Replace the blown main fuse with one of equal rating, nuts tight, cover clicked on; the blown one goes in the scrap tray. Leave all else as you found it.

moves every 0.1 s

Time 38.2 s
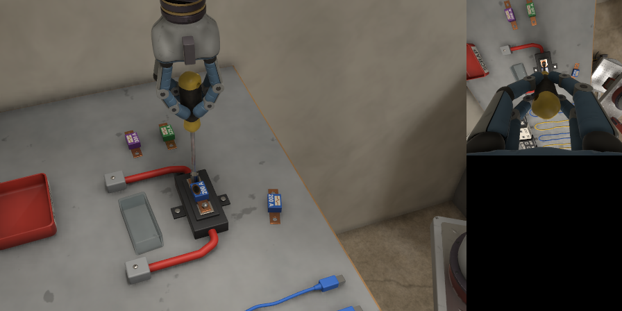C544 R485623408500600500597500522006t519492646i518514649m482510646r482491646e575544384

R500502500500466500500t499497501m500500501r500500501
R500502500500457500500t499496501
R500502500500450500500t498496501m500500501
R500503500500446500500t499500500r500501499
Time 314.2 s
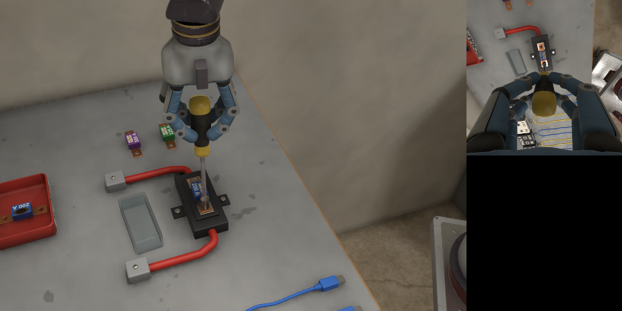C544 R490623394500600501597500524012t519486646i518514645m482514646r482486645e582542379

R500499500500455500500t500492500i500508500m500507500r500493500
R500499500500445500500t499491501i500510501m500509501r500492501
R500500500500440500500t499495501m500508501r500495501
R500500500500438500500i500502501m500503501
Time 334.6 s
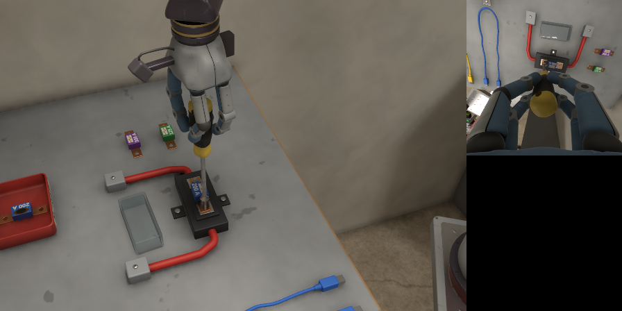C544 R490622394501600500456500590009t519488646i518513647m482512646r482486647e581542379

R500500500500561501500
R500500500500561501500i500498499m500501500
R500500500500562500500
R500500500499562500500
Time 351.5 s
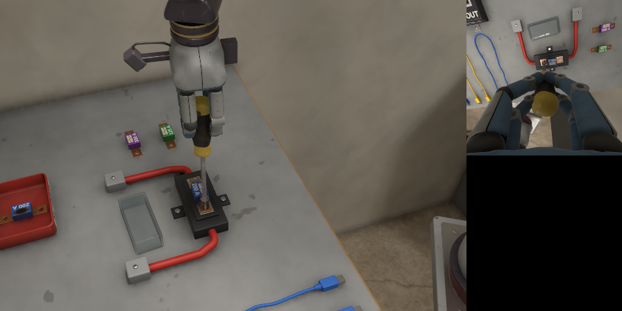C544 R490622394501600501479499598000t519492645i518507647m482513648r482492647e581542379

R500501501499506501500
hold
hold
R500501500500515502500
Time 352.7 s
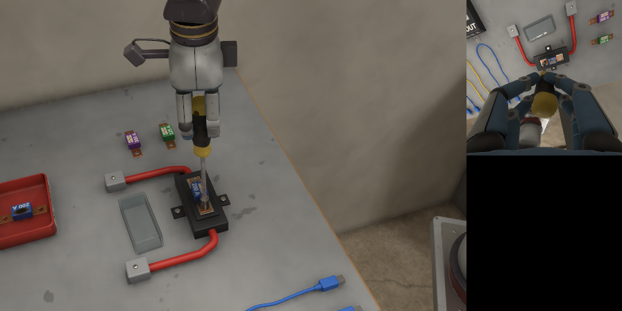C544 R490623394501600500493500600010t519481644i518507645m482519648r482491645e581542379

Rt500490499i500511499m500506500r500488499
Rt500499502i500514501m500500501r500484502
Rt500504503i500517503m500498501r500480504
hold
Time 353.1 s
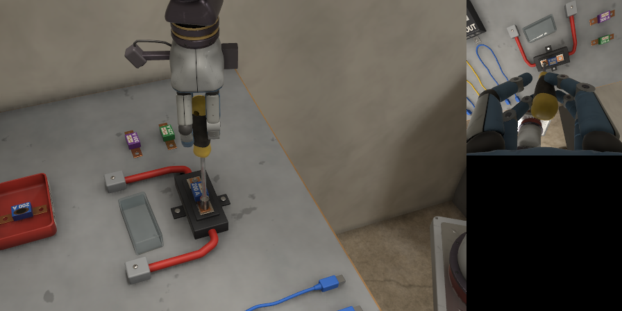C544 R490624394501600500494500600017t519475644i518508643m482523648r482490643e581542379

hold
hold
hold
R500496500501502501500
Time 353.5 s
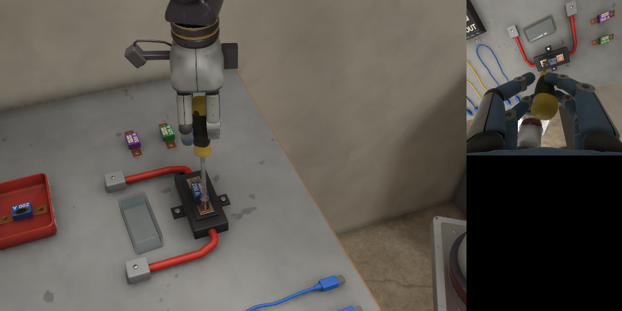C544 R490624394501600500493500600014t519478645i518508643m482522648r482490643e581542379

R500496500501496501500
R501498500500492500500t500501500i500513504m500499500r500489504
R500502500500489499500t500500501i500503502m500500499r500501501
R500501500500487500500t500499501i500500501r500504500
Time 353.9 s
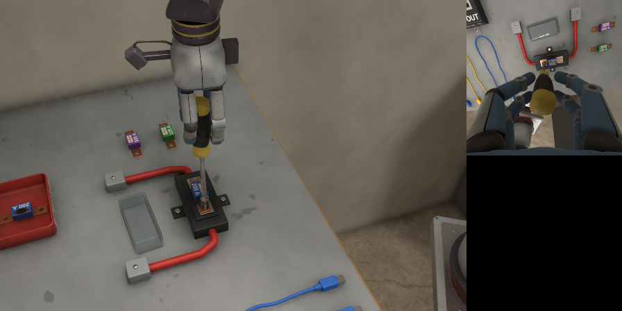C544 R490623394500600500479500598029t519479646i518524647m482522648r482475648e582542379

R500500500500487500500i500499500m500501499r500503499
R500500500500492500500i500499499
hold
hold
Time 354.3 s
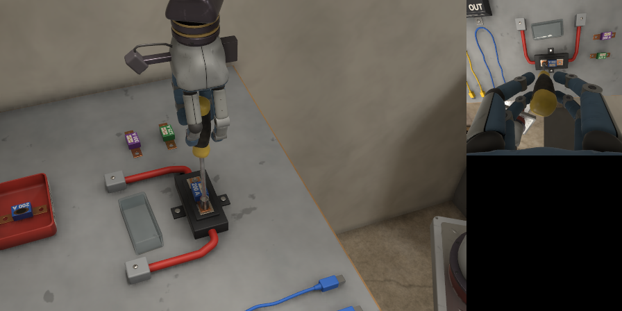C544 R490623394500600500469500595029t519478646i518523647m482522647r482478647e582542379

Rt500499501
hold
hold
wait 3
Rt500512500i500492501m500491500r500508501
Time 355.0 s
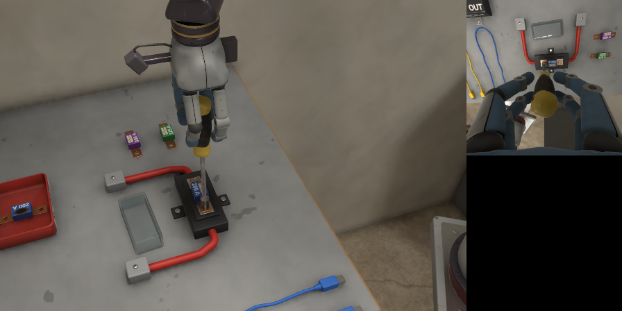C544 R490623394500600500469500595030t519477647i518523647m482522647r482478647e582542379

hold
Ri500491500m500490500r500509500
Ri500494499m500495499r500506499
Ri500496499m500497499
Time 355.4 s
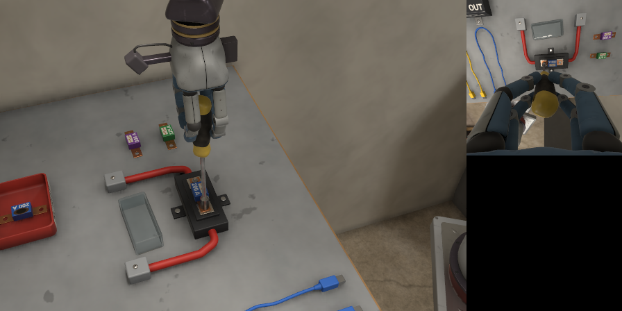C544 R490623394500600500469500595010t519488647i518514647m482513647r482486647e582542379

Rt499501499i500495499m500496499r500504499
Ri500493498m500495498r500506498
Rt499502498i500492498m500494498r500508497
Rt499503498i500491497m500494497r500510496
Rt499504498m500493497r500511496
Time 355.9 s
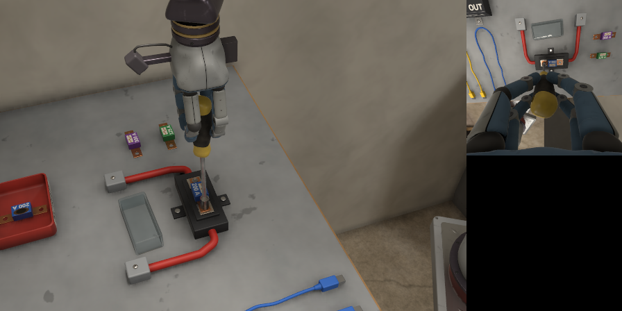C544 R490623394500600500469500595007t518488646i518511647m482512647r482487647e582542379

Rt500505499r500512496
hold
R500499500
R500499500500498500500
R501498500500496500500
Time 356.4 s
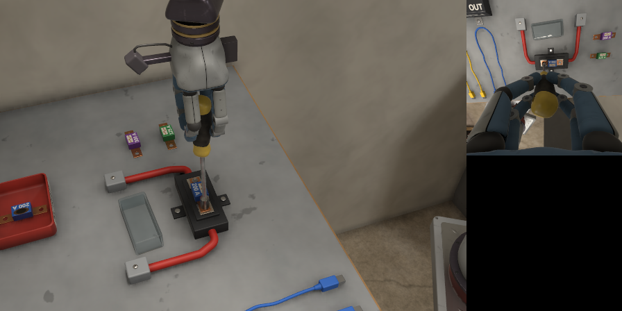C544 R490623394500600500468500595007t518489647i518511647m482512647r482489647e582542379

R501497500500496500500
R500496500500497500500
R499496500
R500497500
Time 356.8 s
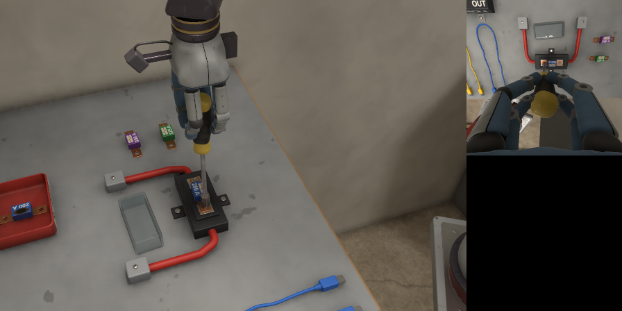C544 R490621394500600500464500593007t518489647i518511647m482512647r482489647e582541379

R501498500
R500498500
R500499500
hold
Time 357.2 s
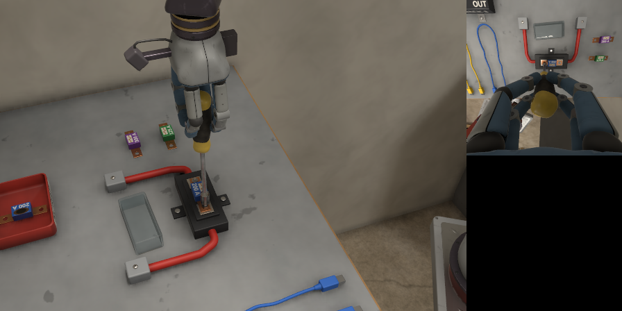C544 R490621394500600500464500593007t518489647i518511647m482512647r482489647e582541379

hold
hold
R500494500
R500488500
R500482502500502500500
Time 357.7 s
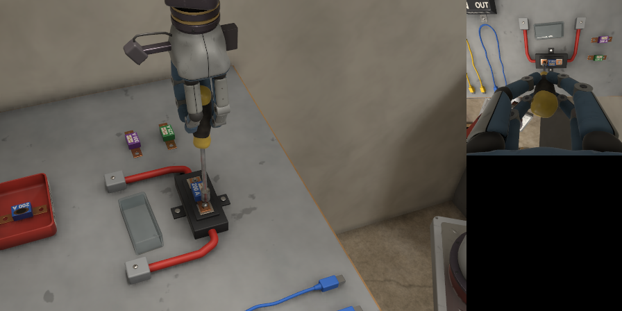C544 R490618394500600500464500593007t518489647i518511647m482512647r482489647e582541379

R498481507500505500500
R494487523500516500500
R490495540500529500500
R487499552500537500500
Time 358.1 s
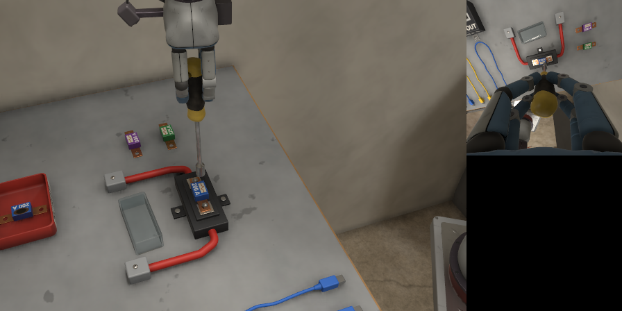C544 R488613403500600500487500599007t518489647i518511647m482512647r482489647e580542382

R486500555500540500500
R486500556500540500500
R486500556500540500500
R486500557501540500500
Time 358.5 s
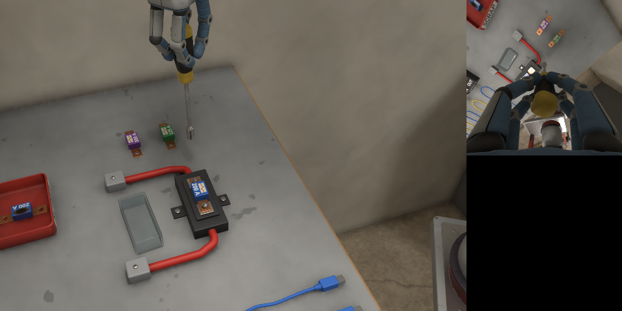C544 R481613430500600500550500587007t518489647i518511647m482512647r482489647e569548391

R486500556501541500500
R486499556501541500500
R486500556500540500500
R486502556500540500500
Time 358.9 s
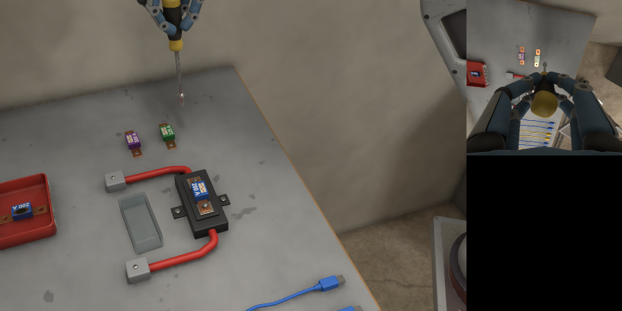C544 R476613450501600500586500551007t518489647i518511647m482512647r482489647e558558404

R487506553500539501500
R490522540501529501500
R494536525501518500500
R497537511501509500500
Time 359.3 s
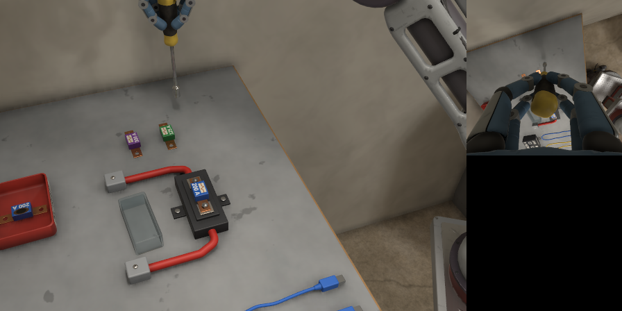C544 R471623468500600500600500508007t518489647i518511647m482512647r482489647e550569415

R499531504
R500520500
R500514500
R500506500
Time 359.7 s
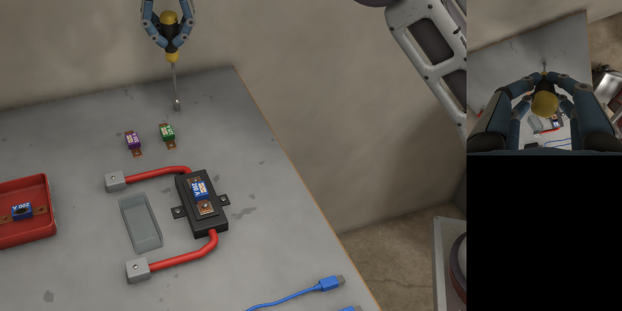C544 R471632469500600501600500507007t518489647i518511647m482512646r482489647e550569416

hold
hold
Rt500491500i500507500m500508500r500493500
Rt500487499m500507499
Rt500488498i500507499m500507499r500493499
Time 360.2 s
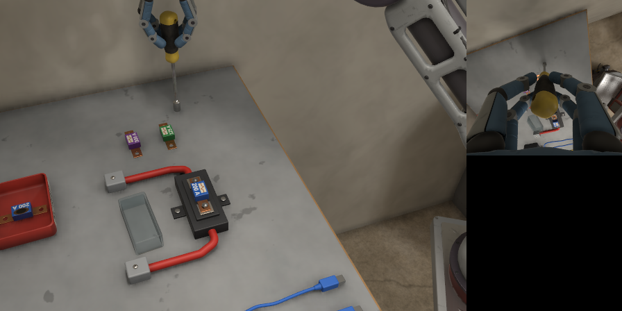C544 R471632469500600501600500507018t518481646i518515647m482516646r482485647e550569416

Rt500495500i500507499m500505500r500493499
Rt500502501i500503500m500502501r500497500
Rt500504501m500500501
Ri500499501r500501501
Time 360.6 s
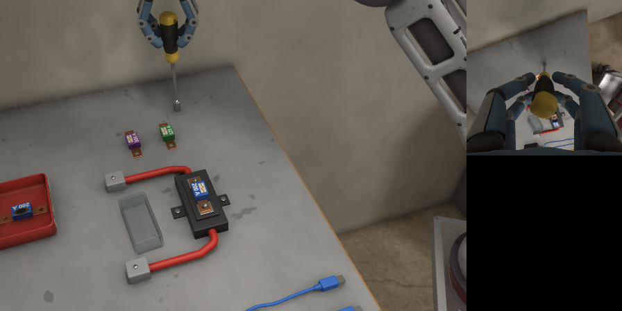C544 R471632469500600501600500507025t518479646i518520647m482520647r482480647e550569416

Ri500499500r500501500
hold
hold
R500500500500485500500
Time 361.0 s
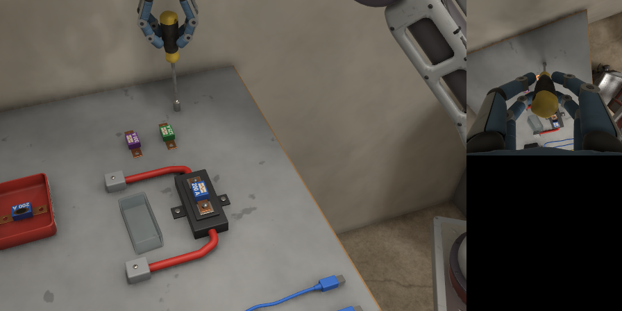C544 R471632469500600501600500509024t518480646i518519646m482519647r482481646e550569416

R500500500500470500500
R500500500500459499500
R500500500500454499500
R502501498501457500500
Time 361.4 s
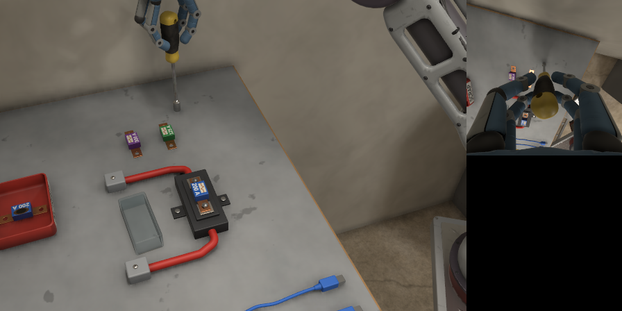C544 R471632469500600501577499564023t518480646i518519646m482519647r482481646e550569416

R506501496502465502500
R511501492503479503500
R516503488503492504500
R524507482504498506500
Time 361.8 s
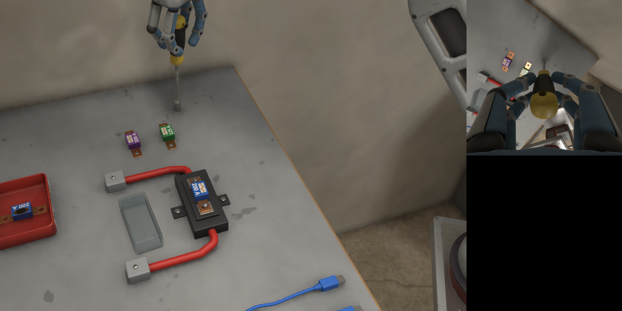C544 R475633466496600504558499581024t518480646i518519646m482519647r482481646e556562411

R531512478504500507500
R535517475505500507500
R534523475505501507500
R533528476505500507500
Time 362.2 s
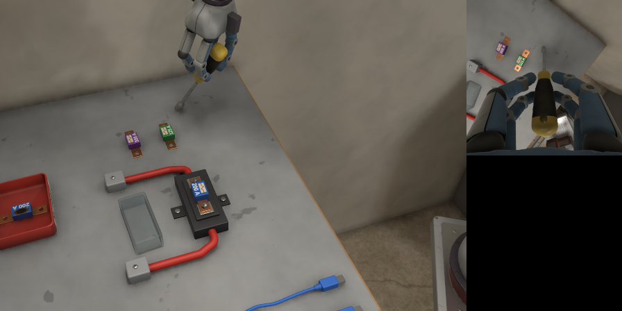C544 R489640456486598511558500581024t518480646i518519646m482520647r482480646e573548400

R530532479505500507500
R527536481505500507500
R523539483505500507500
R519540487505500506500
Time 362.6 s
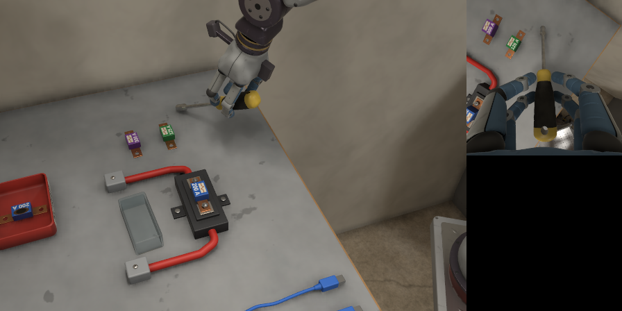C544 R501656448474595519558500581024t518480646i518519646m482520647r482480647e582543394

R514537490504500506500
R509531493504500505500
R506524496503500504500
R504519497502500503500
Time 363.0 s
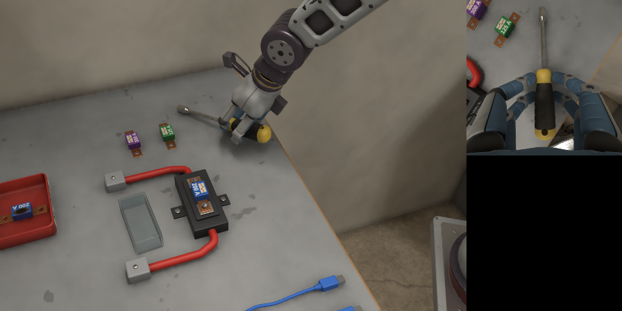C544 R504668445468592523558499581024t518480646i518519646m482520647r482480647e581544394

R503516499502500503500r500501500
R501510499m500499499
Rt501501500r500502500
Rt501502501
hold
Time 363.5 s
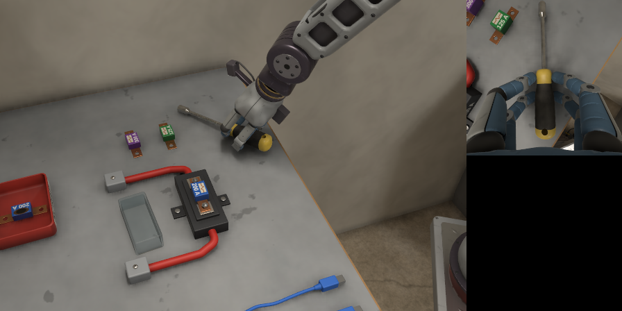C544 R505672445466591525558500581023t519481647i518520647m482520646r482481647e580544395

Rr500502501
hold
Rt500499499r500499500
Rt500499500m500499500r500499500
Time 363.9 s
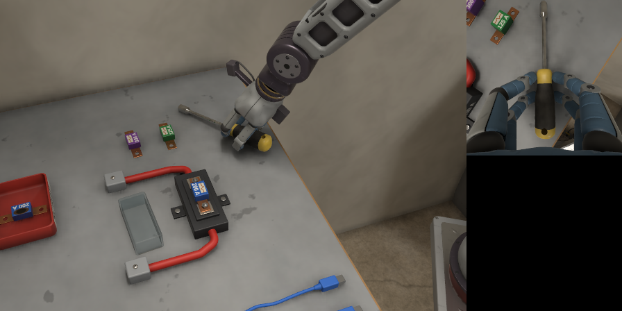C544 R505672445465591525558500581023t519481647i518520647m482520646r482481647e580544395

Ri500501500m500501500
Rr500499500
Rt500499500m500502500r500498500
Ri500502500m500502500
Rt500497500i500504500m500505500r500495500
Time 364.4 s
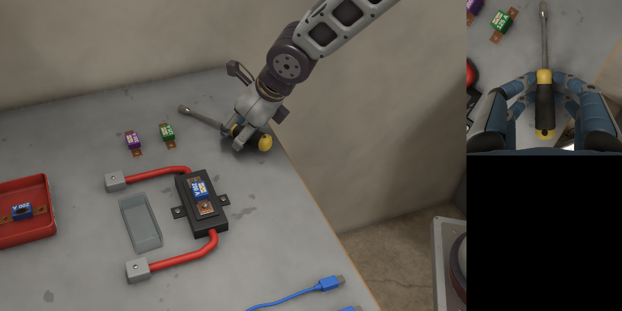C544 R505672445466591525558500581026t519479647i518521647m482521646r482481646e580544395

Rt500493500i500507500m500510501r500491501
Rt500490500i500509500m500515501r500485501
Rt500490499i500510500m500519500r500482500
Ri500506500m500518500r500483500
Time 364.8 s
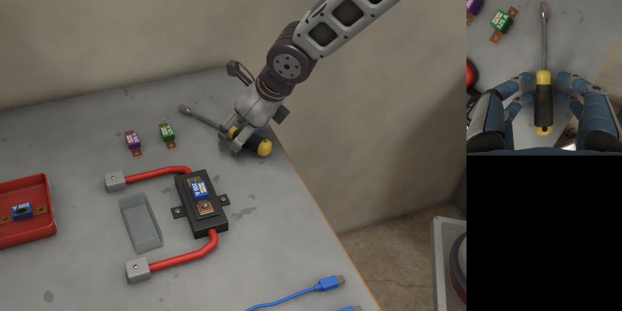C544 R505672445466591525558500581042t519471647i518529647m482529646r482473646e580544395

Ri500502500m500514500r500487500
Rr500491500
Rm500505501r500495501
Rm500502501r500498501
Rm500501501r500500501
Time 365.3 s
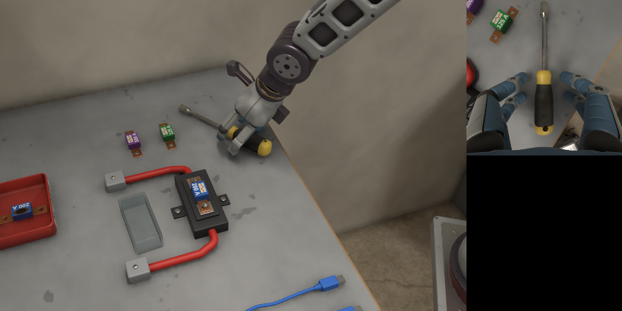C544 R505672445466591525558500581050t519467646i518533647m482542646r482460646e580544395

Rm500499501r500501501
R500499500t499496500i500505500m500503500r500497500
R500491500t499494500i500506500m500505500r500496500
R500479500m500503500r500498500
R498464498500501500500t500498500m500498500r500502500
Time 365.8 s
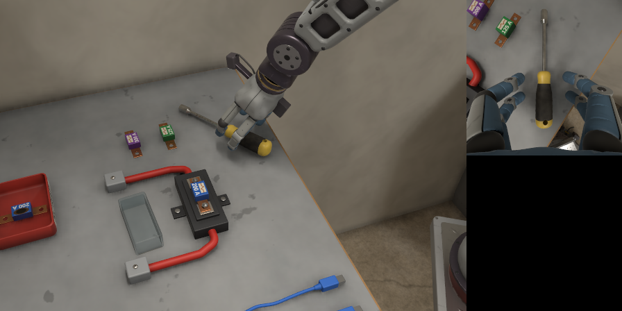C544 R505666445466591525558500581061t518461646i518538647m482545647r482457647e582543393

R494457493499502500500m500495500r500503500
R483466479497506499500m500494500r500503500
R473482465496509497500
R466495457495511497500m500498500
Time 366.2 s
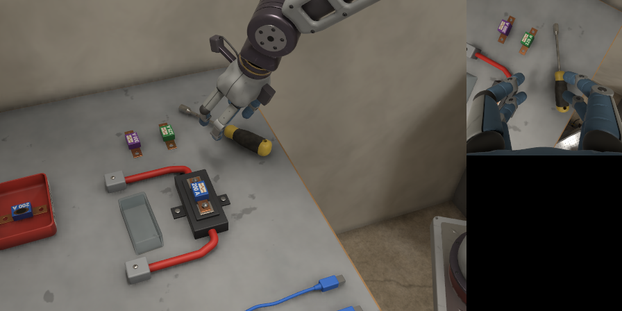C544 R497654434471592524566501575061t518461646i518538647m482539647r482460647e586541387

R466498456495512497500
R465501455495512497500
R465500455496512497500
R465501456496512497500
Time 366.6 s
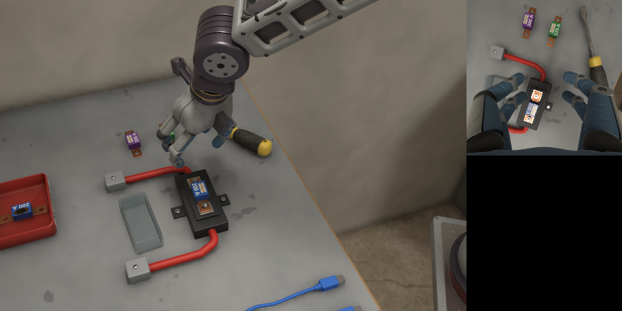C544 R482654415479595524578502562061t518461646i518538647m482539647r482461647e576544383

R466500456496513497500
R466501456496513497500
R466501456496512497500
R468503459497511497500
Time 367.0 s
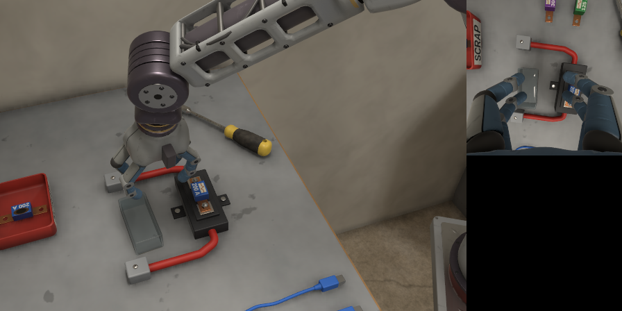C544 R470654399487597522587501549061t518461646i518538647m482539647r482461647e562550378

R473507465498509498500
R483513479498506499500
R493516493
R499511500
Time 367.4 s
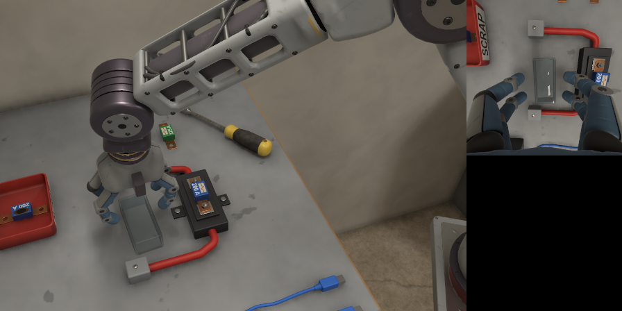C544 R463660389491597521592500540061t518461646i518538647m482539647r482461647e553556374

hold
hold
hold
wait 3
R500508501
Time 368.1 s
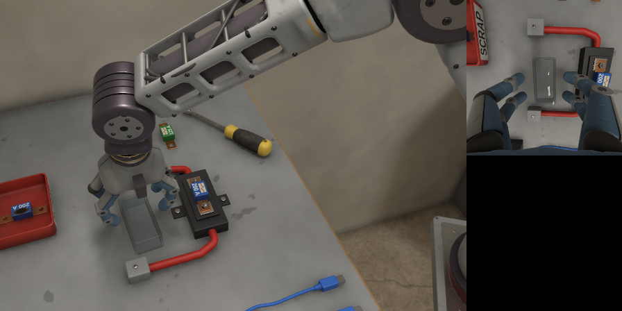C544 R463660389491597521592500540061t518461646i518538647m482539647r482461647e553556374

R500517501
R501523501500499500500
R501523501
R501520501
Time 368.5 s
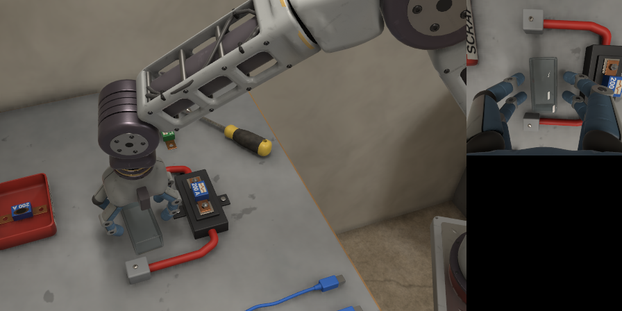C544 R463667390491597520591500541061t518461646i518538647m482539647r482461647e550558375

R500514500
R500507499
hold
hold
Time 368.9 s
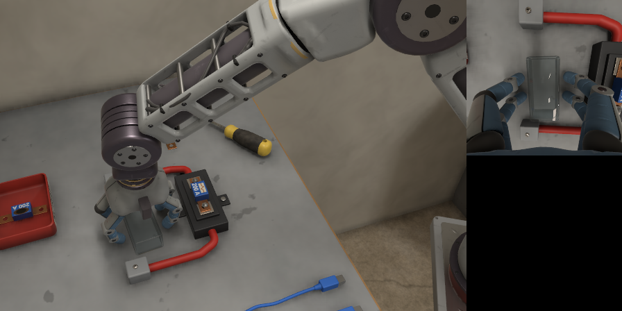C544 R463672390491597521591500541061t518461646i518538647m482539647r482461647e548559375

hold
Rt500503500i500496500m500497500r500504500
Rt500505500i500495500m500495500r500505500
Rt500505500i500495500m500495500r500505500
Rt500505500i500495500m500495500r500505500
Rt500505500i500495500m500495500r500505500
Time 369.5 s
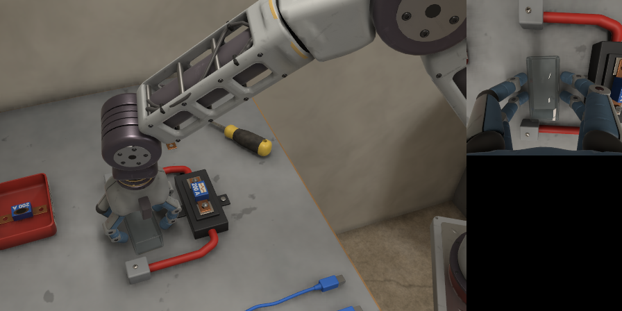C544 R463672390491597520591500541051t518467646i518533647m482534647r482466647e548559375

Rt500505500i500495500m500495500r500505500
Rt500505500i500495500m500495500r500505500
Rt500499500i500499500m500499500r500505500
Rt500512497i500482495m500482495r500518495
